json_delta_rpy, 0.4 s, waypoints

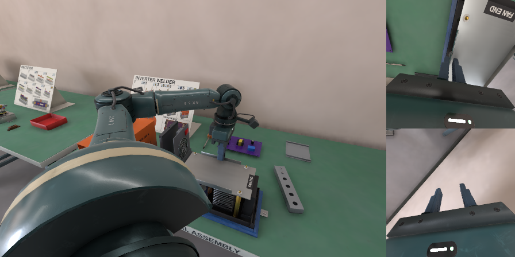R 306 -412 1070, 41 -1 -91, 89 22 40, 43. L 368 479 933, -2 -1 -100, -76 -65 2, 9. Base. Head 64 30. Camera 69 82 1315, 38 78 -49, 90 -43 0

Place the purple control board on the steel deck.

{"right": {"position": {"x": 0.0, "y": -0.1, "z": 0.0}}, "left": {"position": {"x": 0.5, "y": 0.7, "z": 29.6}, "grip": 0.09}, "base": {"forward": 0.1, "left": 0.0, "turn_left": 0.0}}
